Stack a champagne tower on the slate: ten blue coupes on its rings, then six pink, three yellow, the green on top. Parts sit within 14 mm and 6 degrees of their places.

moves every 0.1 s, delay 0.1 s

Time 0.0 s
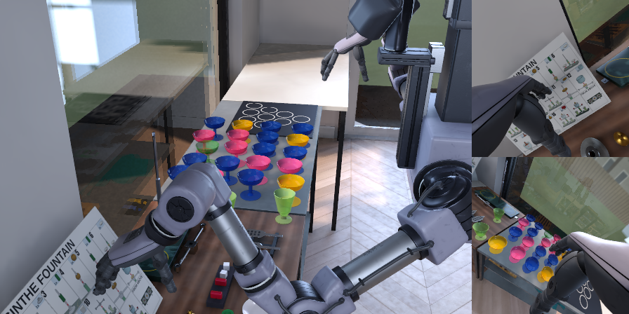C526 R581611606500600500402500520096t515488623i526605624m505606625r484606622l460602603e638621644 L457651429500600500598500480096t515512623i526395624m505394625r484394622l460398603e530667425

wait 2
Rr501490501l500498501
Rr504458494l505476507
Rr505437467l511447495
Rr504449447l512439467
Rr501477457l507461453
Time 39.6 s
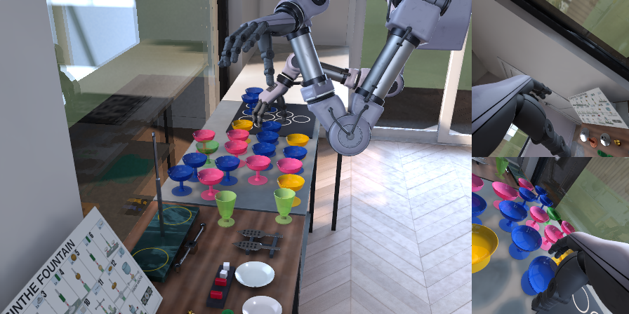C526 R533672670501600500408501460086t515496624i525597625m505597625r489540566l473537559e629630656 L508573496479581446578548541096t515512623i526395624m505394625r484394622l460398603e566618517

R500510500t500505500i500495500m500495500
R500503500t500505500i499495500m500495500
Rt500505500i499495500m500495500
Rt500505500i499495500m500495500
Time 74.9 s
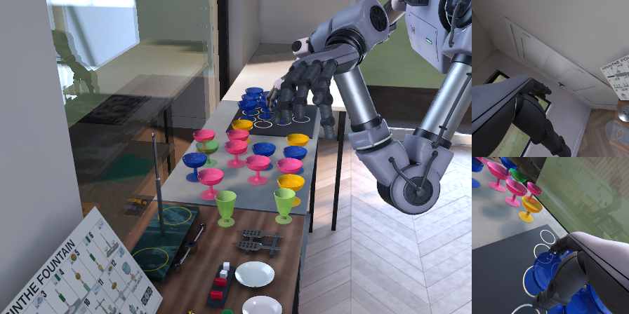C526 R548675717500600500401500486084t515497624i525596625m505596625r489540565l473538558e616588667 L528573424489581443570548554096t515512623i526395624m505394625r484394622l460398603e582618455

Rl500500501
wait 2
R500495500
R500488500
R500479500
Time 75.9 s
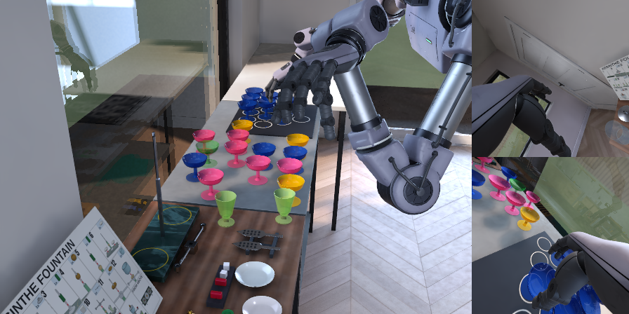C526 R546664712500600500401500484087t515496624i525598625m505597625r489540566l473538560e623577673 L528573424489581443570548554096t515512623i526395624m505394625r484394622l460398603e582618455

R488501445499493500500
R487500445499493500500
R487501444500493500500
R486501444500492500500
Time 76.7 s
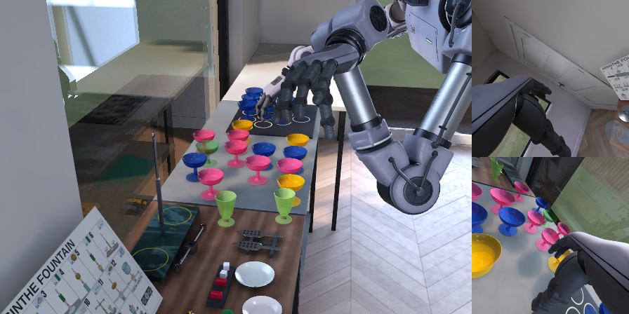C526 R535665667500600500407500464089t515495624i525598625m505598625r489540566l473538560e632584669 L528573424489581443570548554096t515512623i526395624m505394625r484394622l460398603e582618455

R486501444500493500500
R486502444500493500500
R487502445500493500500
R488501448499493500500
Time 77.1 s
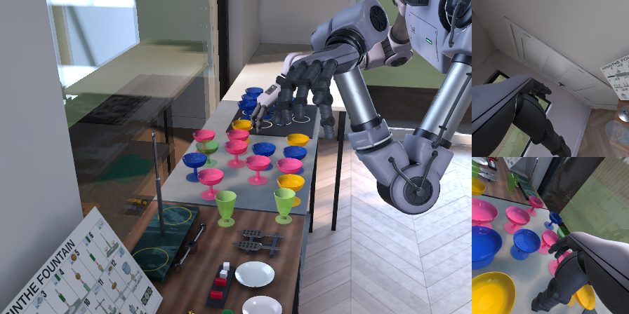C526 R530665644500600500411500455089t515495624i525598625m505598625r489540566l473538560e631603655 L528573424489581443570548554096t515512623i526395624m505394625r484394622l460398603e582618456

R488500450499492500500
R491501460500493500500
R492501469500495500500
R496501482
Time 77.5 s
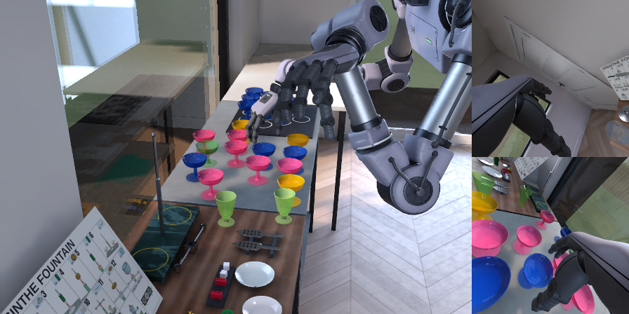C526 R525665625500600500416500446089t515495624i525598625m505598625r489540566l473538560e625619636 L528573424489581443569548554096t515512623i526395624m505394625r484394622l460398603e582618456

R498500494500499500500
hold
hold
R500500500
hold
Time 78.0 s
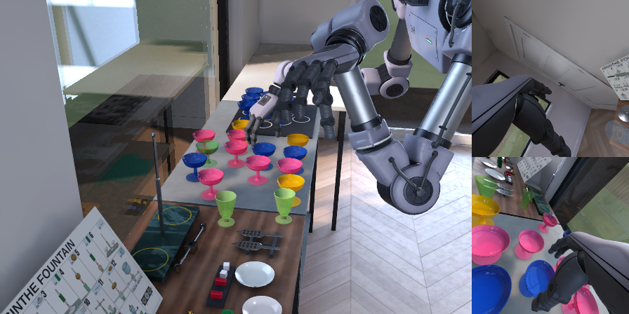C526 R524665622500600500416500445089t515495624i525598625m505598625r489540566l473538560e623621631 L528573424489581443570548554096t515512623i526395624m505394625r484394622l460398603e582618455

R500504500
R501517500
R501526500t500503500i500496500m500497500
R501525499t500506500i499494500m500495500
R499516500t500506500i499494500m500495500
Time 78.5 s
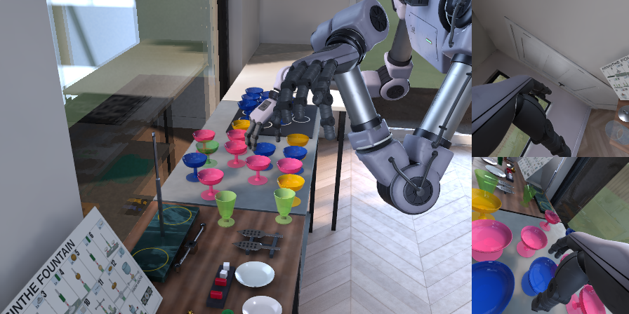C526 R525671622500600500416500445087t515495624i525597625m505598625r489540566l473538560e623623628 L528573424489581443570548554096t515512623i526395624m505394625r484394622l460398603e582618455

R500508500t500506500i499494500m500495500
R500502500t500506500i499494500m500495500
Rt500506500i499494500m500495500
Rt500505500i499494500m500495500
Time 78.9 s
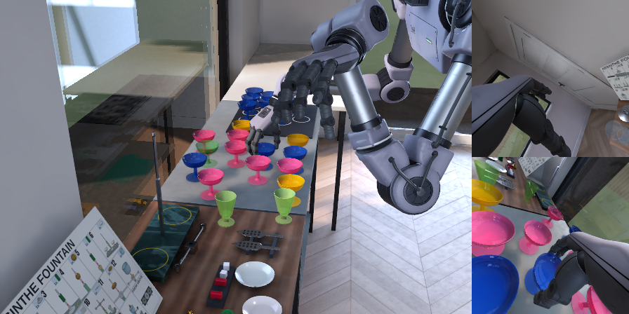C526 R524676622500600500416500445072t515503624i524589625m505591625r489540566l473538560e623623626 L528573424489581443570548554096t515512623i526395624m505394625r484394622l460398603e582618455

R500500500t500501500i500499500m500495500
Rt500505500i500497500m500498500
Rt500512500i500495500m500497500r500500498l500500498
Rt501518499i499493500m500495499r500500497
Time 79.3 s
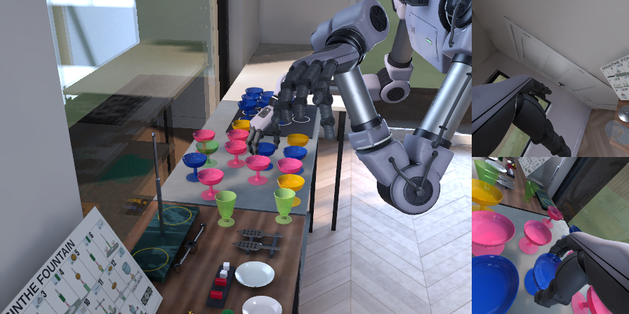C526 R524676622500600500416500445067t515505624i524586625m505588625r489540566l473538559e623624626 L528573424489581443570548554096t515512623i526395624m505394625r484394622l460398603e582618455

Rt501516500m500494499l500500497
Rt501516499i499490500m500491499r500500497
Rt501515500r500500497l500500498
R500497500l500500498
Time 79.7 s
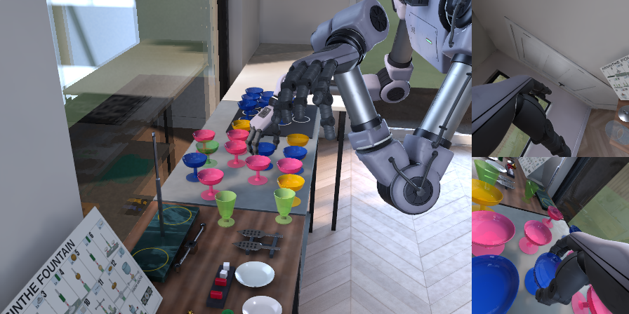C526 R524676622500600500416500445064t515508624i524586625m505588625r489540562l473538556e623624626 L528573424489581443570548554096t515512623i526395624m505394625r484394622l460398603e582618455

R500487500r500500497l500500498
R500476500
R500467500r500501497l500501498
R500462500
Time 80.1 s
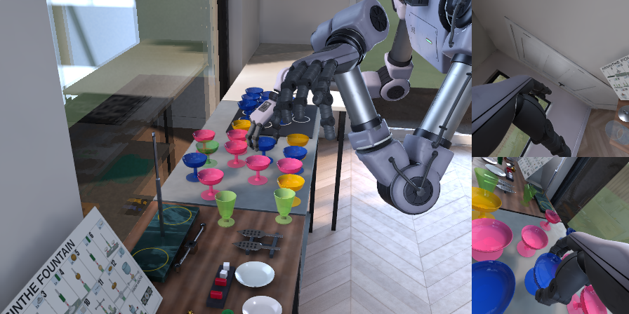C526 R524669622500600500416500445065t515507624i524586625m505588625r489540559l473538554e624623628 L528573424489581443570548554096t515512623i526395624m505394625r484394622l460398603e582618455

R500460501
R499463501r500501499l500501498
R500479500
hold
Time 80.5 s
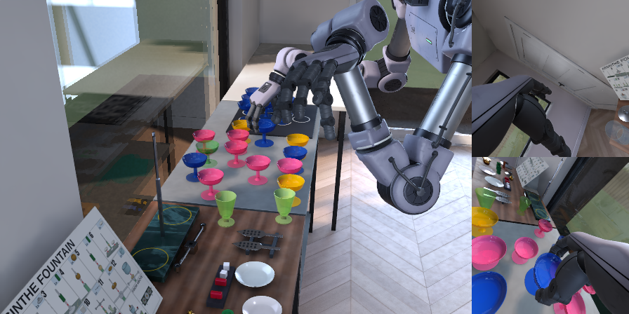C526 R524654622500600500416500445065t515507624i524586625m505588625r488541557l472539552e623619636 L528573424489581443570548554096t515512623i526395624m505394625r484394622l460398603e582618455

Rr500501499l500501499
hold
hold
R500500514500504500500
R500500529500509500500
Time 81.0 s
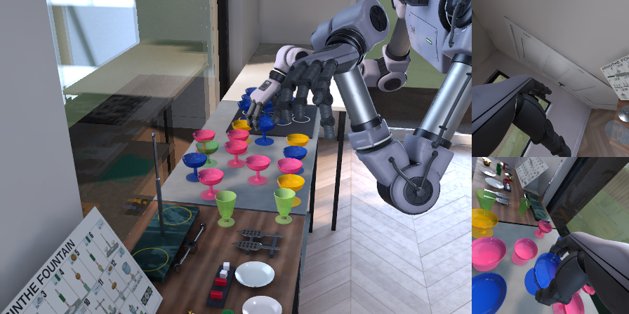C526 R525653622500600500416500445065t515507624i524586625m505588625r488543556l472540551e623618637 L528573424489581443570548554096t515512623i526395624m505394625r484394622l460398603e582618455

R501500545500511500500
R501500551500512500500
R501500557500513500500
R501500557500514500500
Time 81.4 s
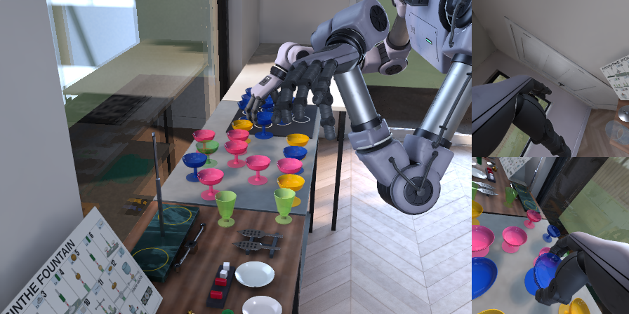C526 R525654638501600500409500458065t515507624i524586625m505588625r488543556l472540551e627606652 L528573424489581443570548554096t515512623i526395624m505394625r484394622l460398603e582618455

R502501557500514500500
R502501557501513500500
R502501558501513500500
R501502557501513501500
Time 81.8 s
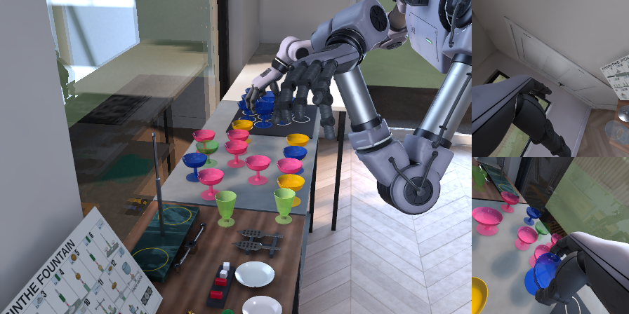C526 R526654665501600500402501478065t515507624i524586625m505588625r488543556l472540551e628587668 L528573424489581443570548554096t515512623i526395624m505394625r484394622l460398603e582618455

R501506555500513501500
R502512555500513500500
R501518552501513500500
R501524549501513500500
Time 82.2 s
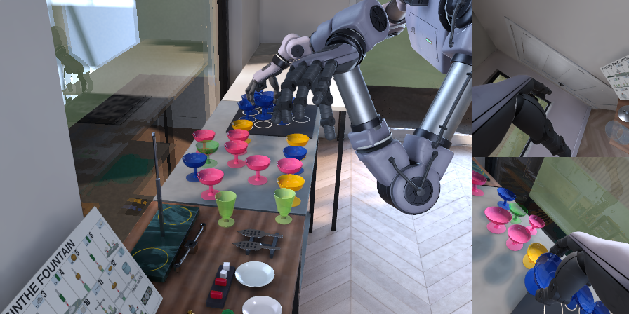C526 R526656685500600499400500495065t515507624i524586625m505588625r488543556l472540551e626584669 L528573424489581443570548554096t515512623i526395624m505394625r484394622l460398603e582618455

R501527541501511500500
R501527535501508500500
R501525525501504500500
R502523517t501512500i500493500m500494500
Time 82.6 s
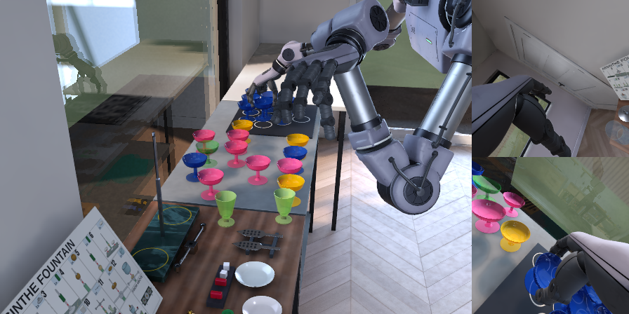C526 R527666703500600499401500511065t515507624i524586625m505588625r488543556l472540551e619593664 L528573424489581443570548554096t515512623i526395624m505394625r484394622l460398603e582618455

R501518509t500504500i500498500m500498500
R500512504t500499500i500501500m500501500
R500507502
Ri500501500m500501500
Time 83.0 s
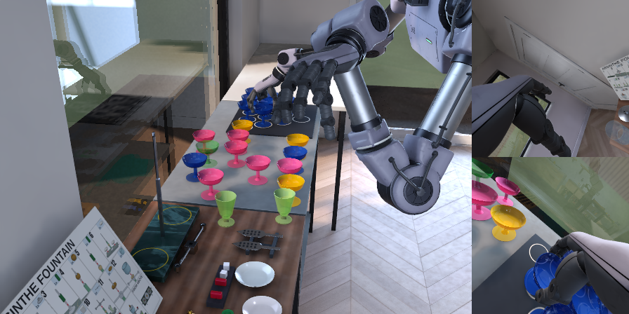C526 R527674708500600500401500512067t515506624i524587625m505589625r488543556l472540551e612598660 L528573424489581443570548554096t515512623i526395624m505394625r484394622l460398603e582618455

Rt500499500m500501500
Rt500497500i500503500m500503500
Rt500493500i501508500m500506500r500499503l500499502
Rt500493500i501508500m500506500r500498506l501498505
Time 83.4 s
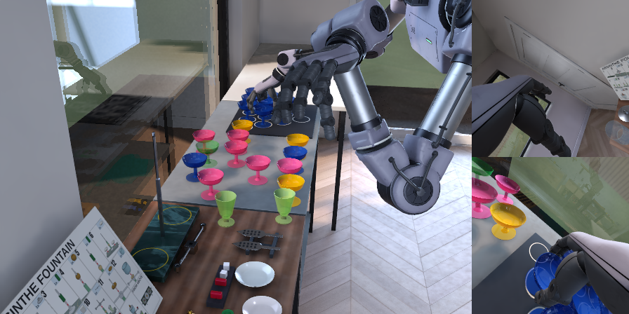C526 R527675709500600500401500512072t515503624i524589625m505591625r488543556l472540551e611598660 L528573424489581443570548554096t515512623i526395624m505394625r484394622l460398603e582618455

Rr500498508l501497506
Rm500501500l500498505
Rr500500504l500500504
hold
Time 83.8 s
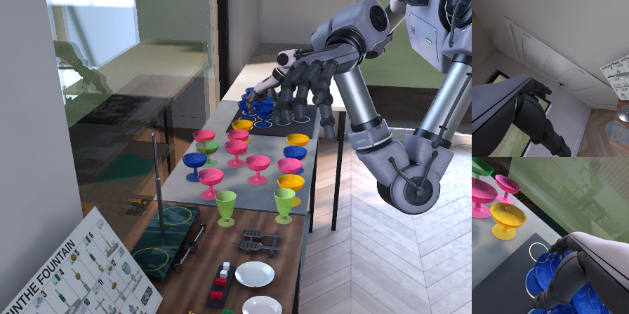C526 R527675709500600500401500512084t515497624i525596625m505596625r489540564l473537557e611598660 L528573424489581443570548554096t515512623i526395624m505394625r484394622l460398603e582618455

Rr500500502l500500502
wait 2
R500492500
R500484499
R499475499
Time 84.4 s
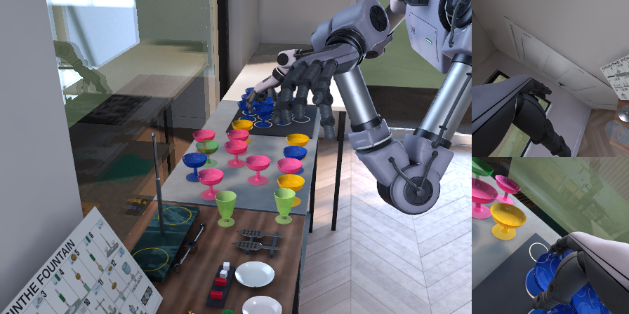C526 R527674708500600500401500512084t515497624i525596625m505596625r489540566l473537560e612598660 L528573424489581443570548554096t515512623i526395624m505394625r484394622l460398603e582618455

R496473494t500499500i500501500m500501500
R488481478500498500500t500498500i500502500m500502500
R479492462499496500500
R474500452499494500500m500502500
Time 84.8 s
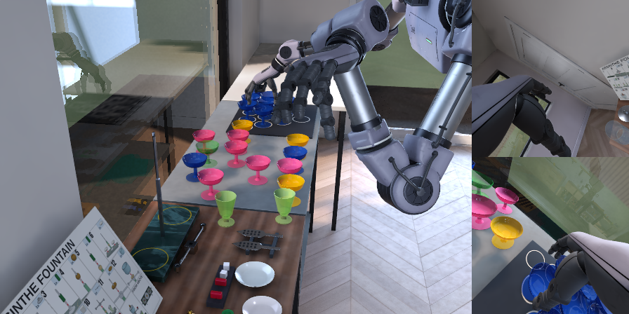C526 R524664703500600500400500510087t514496624i525598625m505597625r489540566l473537560e617595663 L528573424489581443570548554096t515512623i526395624m505394625r484394622l460398603e582618455

R472501451500494500500
R473501451500494500500
R473501451500494500500
R473500452500494500500
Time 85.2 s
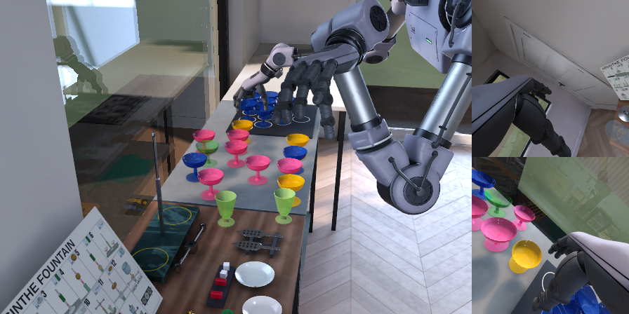C526 R514664685500600500400500503089t514495624i525598625m505599625r489540566l473537560e613603656 L528573424489581443570548554096t515512623i526395624m505394625r484394622l460398603e582618456

R472501451500494500500
R473501451500494500500
R473501451500494500500
R473501451499494500500
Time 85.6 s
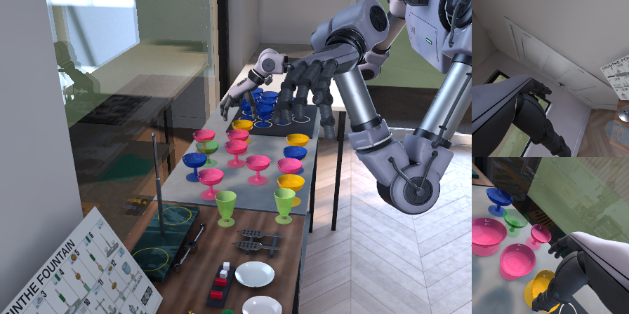C526 R503664665500600500400500494089t514495624i525598625m505599625r489540566l473537560e604613643 L528573424489581443569548554096t515512623i526395624m505394625r484394622l460398603e582618456

R472501451499495500500
R473501452500495500500
R473501451500494500500
R474501452500494500500
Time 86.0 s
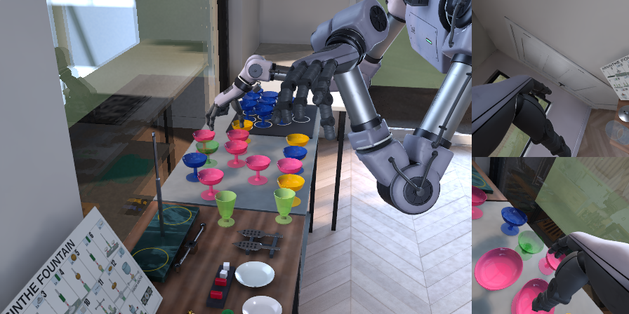C526 R491665644500600500401500486089t514495624i525598625m505599625r489540566l473537560e593618627 L528573424489581443570548554096t515512623i526395624m505394625r484394622l460398603e582618456

R474500452500494500500
R474501452500494500500
R473501451500494500500
R474501454500495500500
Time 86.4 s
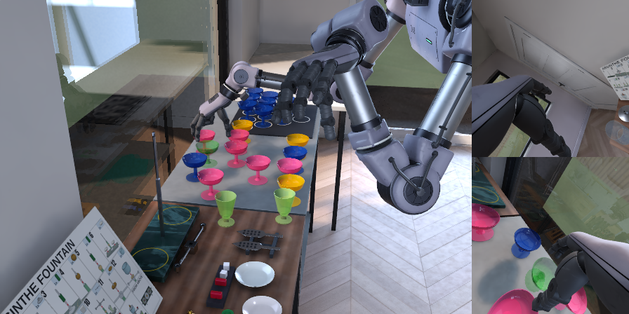C526 R480665624500600500403500477089t514495624i525598625m505599625r489540566l473537560e581619611 L528573424489581443570548554096t515512623i526395624m505394625r484394622l460398603e582618456

R477500459500495500500
R482500467500495500500
R487500477
R493501488500498501500
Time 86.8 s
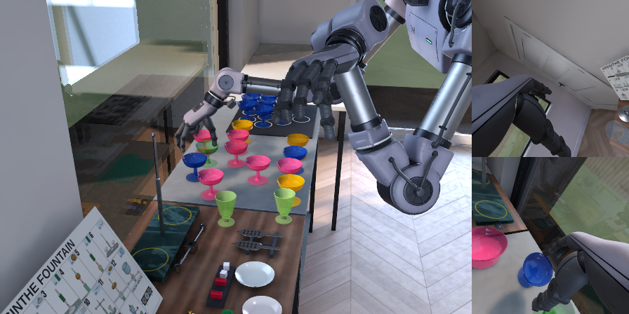C526 R470665607501600500405501470089t514495624i525598625m505599625r489540566l473537560e571615599 L528573424489581443570548554096t515512623i526395624m505394625r484394622l460398603e582618456

hold
R501500501500500500500
hold
R500500500
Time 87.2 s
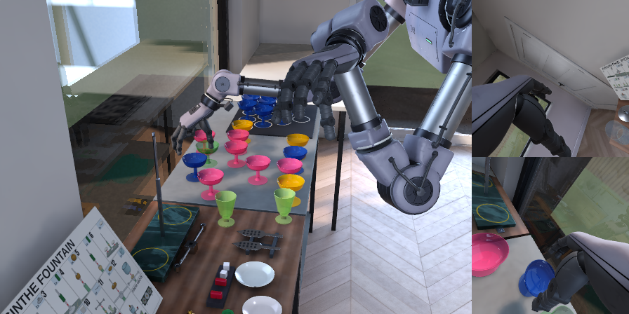C526 R469666604500600500405500469089t514495624i525598625m505599625r489540566l473537560e570614597 L528573424489581443570548554096t515512623i526395624m505394625r484394622l460398603e582618455

R500503500
R500514500
R500525500t501503500i500497500m500498500
R501526500t501506500i499494500m500495500
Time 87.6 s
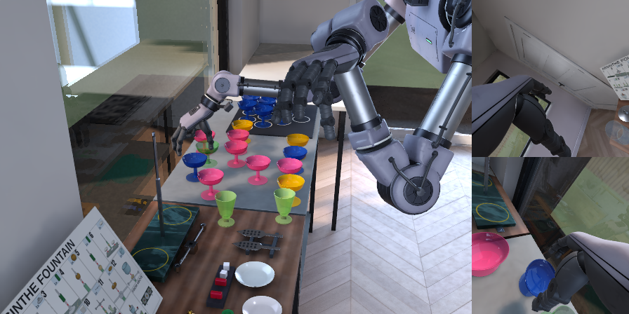C526 R469669604500600500405500469088t514495624i525598625m505599625r489540566l473537560e569613597 L528573424489581443570548554096t515512623i526395624m505394625r484394622l460398603e582618455

R500518500i499494500
R500509500t500506500i499494500m500495500
Rt500506500i499494500m500495500
Rt500506500i499494500m500495500
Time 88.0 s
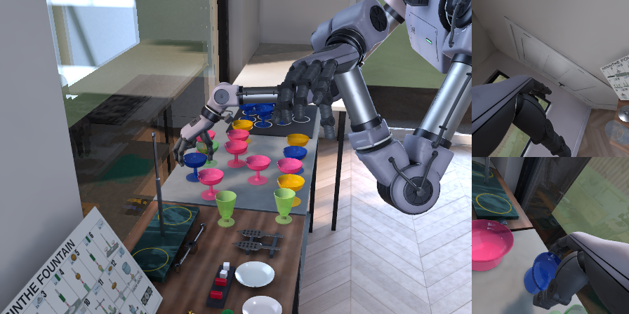C526 R469676604500600500405500469076t515501624i525591625m505594625r489540566l473537560e568613597 L528573424489581443570548554096t515512623i526395624m505394625r484394622l460398603e582618455

Rt500506500i499494500m500495500
Rt500501500i500499500m500495500
Rm500495500
Rt500505501i500497501m500499500
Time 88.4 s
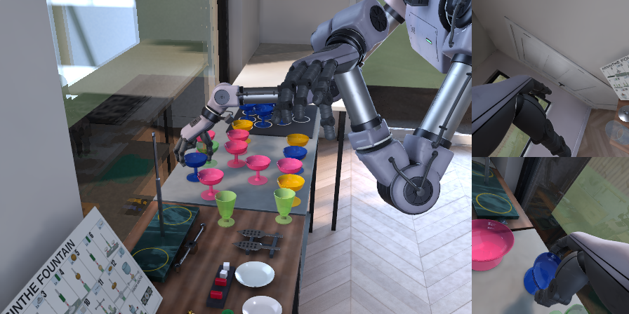C526 R469676604500600500405500469068t515505624i524587625m505588625r489540566l473537560e568613597 L528573424489581443570548554096t515512623i526395624m505394625r484394622l460398603e582618455

Rt500512500i500495500m500498499r500500498l500500498
Rt500518499i499492500m500495499r500500497
R500498500m500493499l500500497
R500490500t501515499i499490500m500492499r500500497
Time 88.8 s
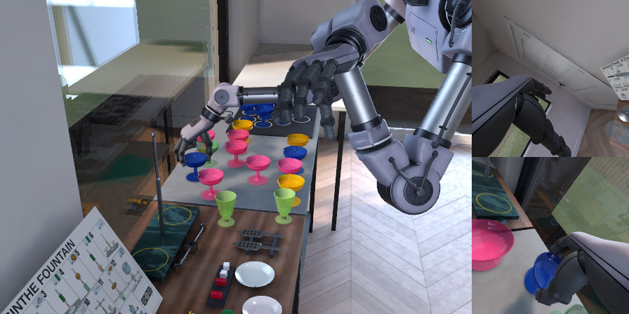C526 R469676604500600500405500469065t515508624i524587625m505588625r489540564l473537558e568613597 L528573424489581443570548554096t515512623i526395624m505394625r484394622l460398603e582618455

R500479500r500500497l500500498
R500469500l500500498
R500463500t502514500r500500497l500500498
R500460500
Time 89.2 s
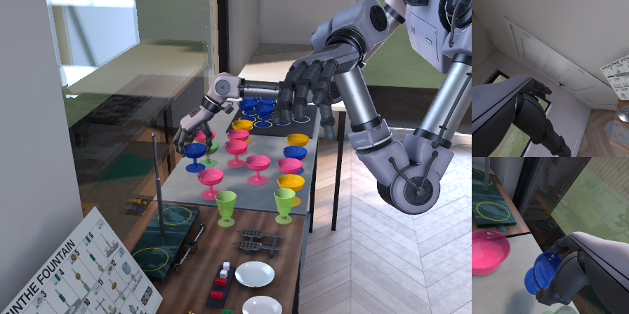C526 R469666604500600500405500469064t515508624i524587625m505588625r489540561l473537555e570614597 L528573424489581443570548554096t515512623i526395624m505394625r484394622l460398603e582618455

R500461500r500501497l500501498
R499476500
hold
Ri499491500r500501498l500501498
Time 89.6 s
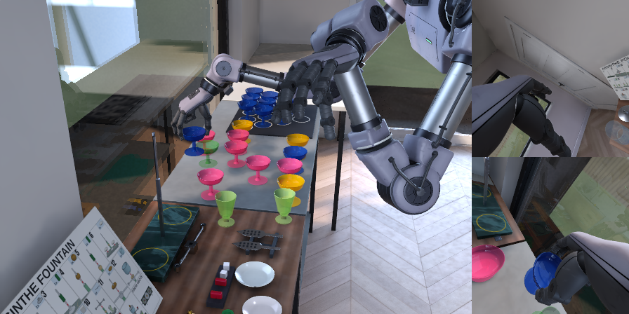C526 R469653604500600500405500469065t515508624i524586625m505588625r488541557l473538553e569613597 L528573424489581443570548554096t515512623i526395624m505394625r484394622l460398603e582618455

hold
R501499502
R505497513500504500500
R510495527500507500500r500501500l500501499
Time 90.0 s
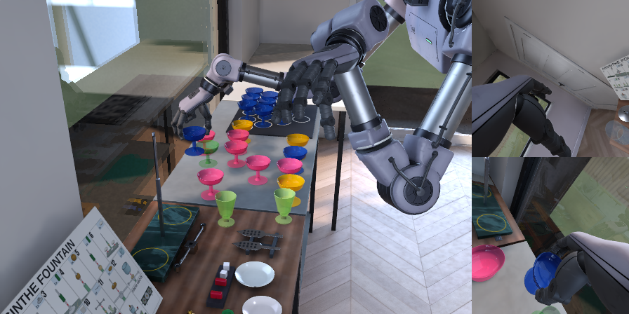C526 R469653606500600500404500470065t515508624i524586625m505588625r488542556l472539551e570614598 L528573424489581443570548554096t515512623i526395624m505394625r484394622l460398603e582618455

R515496541500510500500
R518497550500511500500
R520500554500512500500
R520500554500511500500
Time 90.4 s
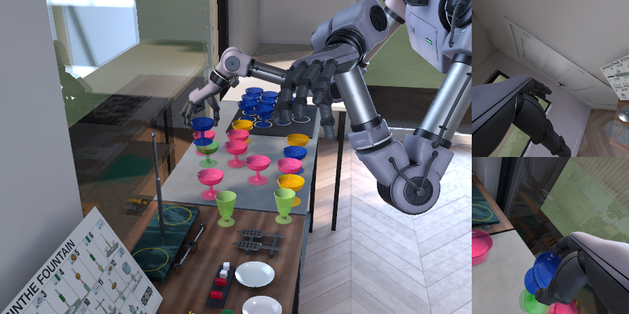C526 R476652622500600500401500483065t515508624i524586625m505588625r488543556l472540550e575616607 L528573424489581443570548554096t515512623i526395624m505394625r484394622l460398603e582618455

R520500554500511500500
R519500554500512500500
R520500554500512500500
R520500554500511500500
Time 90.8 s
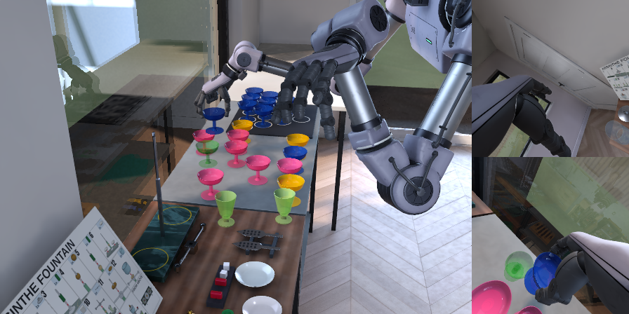C526 R484652644500600499400500500065t515508624i524586625m505588625r488543556l472540550e584616623 L528573424489581443570548554096t515512623i526395624m505394625r484394622l460398603e582618455

R520500555501511500500
R520500554501512500500
R520500555500512500500
R520500555500511500500
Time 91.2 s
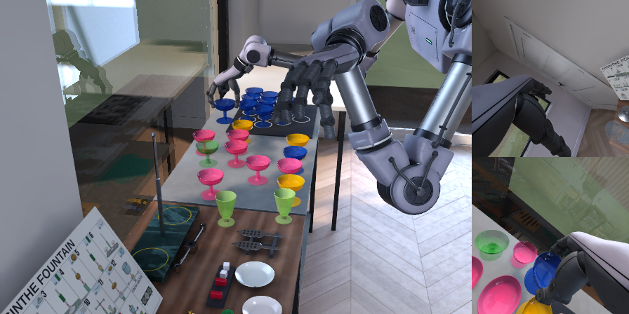C526 R493652667500600500401500517065t515508624i524586625m505588625r488543556l472540550e593612638 L528573424489581443570548554096t515512623i526395624m505394625r484394622l460398603e582618455

R519501554500511500500
R520504553500512500500
R519514550500512500500
R516525541501511500500
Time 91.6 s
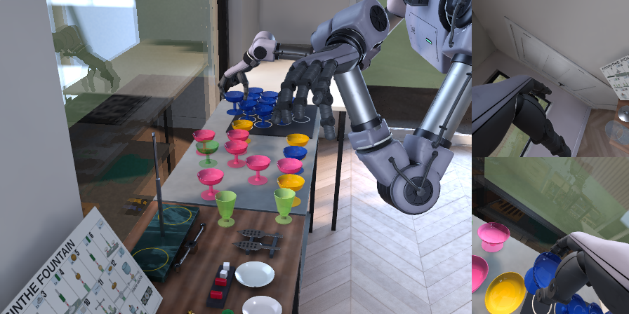C526 R501653690500600499405500533065t515508624i524586625m505588625r488543556l472540550e598605650 L528573424489581443570548554096t515512623i526395624m505394625r484394622l460398603e582618455

R512535530501510500500
R508538520501508500500
R506536512
R505527508t501511500i499493500m500494500
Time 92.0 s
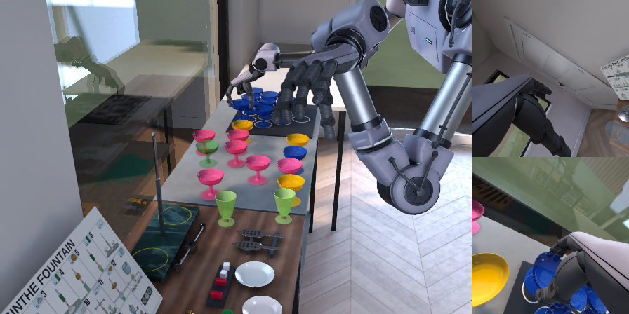C526 R506667702500600499411500545065t515508624i524586625m505588625r488543556l472540550e596605649 L528573424489581443570548554096t515512623i526395624m505394625r484394622l460398603e582618455

R504521505500500500500t500504500i500498500m500498500
R503514503t500499500i500501500m500501500
R501507501
Ri500501500m500501500
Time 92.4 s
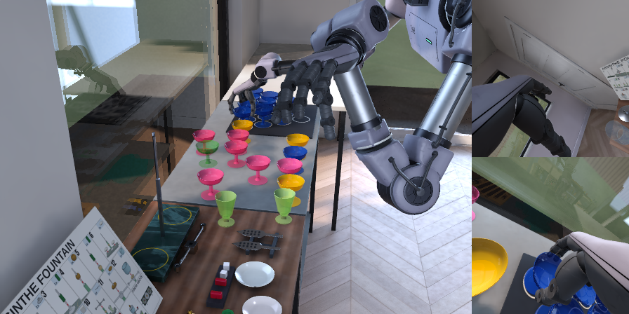C526 R507675704500600499411500545068t515506624i524588625m505589625r488543556l472540550e593606647 L528573424489581443570548554096t515512623i526395624m505394625r484394622l460398603e582618455

Rt500499500i500501500m500501500
Rt500497500i500503500m500503500
Rt500493500i501506500m500506500r500499503l500499503
Rt500492500i501507500m500507500r500498506l500499504
Rt500495500m500504500r500497507l500499504
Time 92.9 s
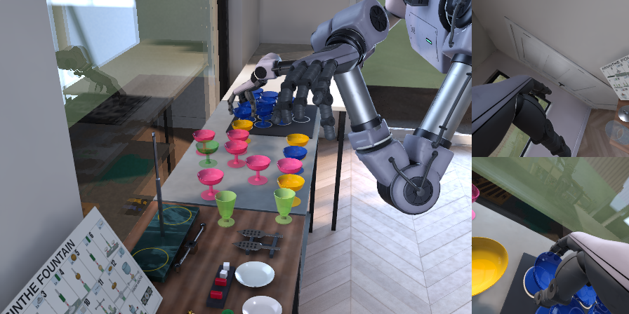C526 R507675704500600500411500545077t515501624i525593625m505594625r488542557l472539552e592606647 L528573424489581443570548554096t515512623i526395624m505394625r484394622l460398603e582618455

Ri500502500r500498506l500499505
Rr500499504l500499504
Rr500500503l500499504
hold
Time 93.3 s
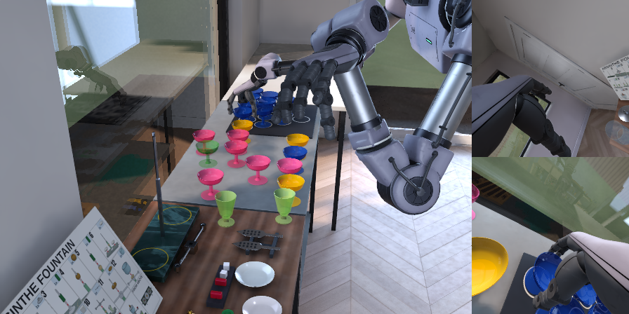C526 R507675704500600500411500545084t515498624i525596625m505596625r489540565l473538558e592606647 L528573424489581443570548554096t515512623i526395624m505394625r484394622l460398603e582618455

hold
R500493500
R500485500
R501476499
R504473494t500499500i500501500m500501500
